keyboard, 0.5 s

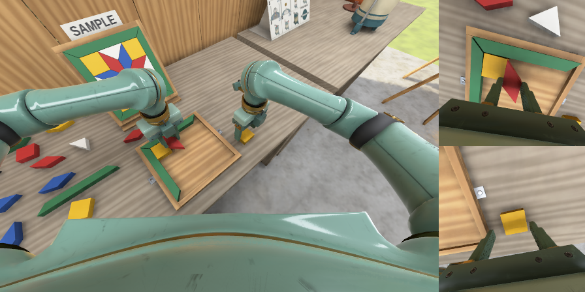R 94 434 301, -1 100 0, 74 1 67, 72. L -162 421 254, 0 100 0, 75 0 66, 37. Base. Camera 485, 0 88 48, 100 0 0

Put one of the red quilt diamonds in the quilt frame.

L> d7 f13 w1 x37
